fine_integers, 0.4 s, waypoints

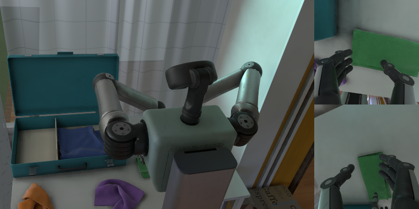R 378 -231 160, 11 -19 -98, -98 17 -14, 59, tips 0 -39 145, 23 38 147, 0 38 146, -23 38 147. L 386 -7 80, 0 1 -100, 14 -99 -1, 69, tips 0 44 145, 23 -43 147, 0 -42 146, -23 -42 147. Base. Camera -753 440 1320, 75 -29 -59, -27 -95 13
37840,-23053,16005,19768,-23711,3368,5935,0,-3940,14496,2303,3788,14669,0,3765,14647,-2303,3758,14674,38638,-677,7960,-31280,-2143,16,6870,0,4397,14511,2303,-4253,14663,0,-4243,14632,-2303,-4237,14658,0,0,0

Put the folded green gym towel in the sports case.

37874,-23920,16354,19754,-23600,3370,6016,0,-3980,14499,2303,3822,14673,0,3852,14649,-2303,3845,14676,38595,-794,2795,-31262,-27,-5,6949,0,4442,14512,2303,-4290,14664,0,-4280,14633,-2303,-4274,14659,11,-2,1
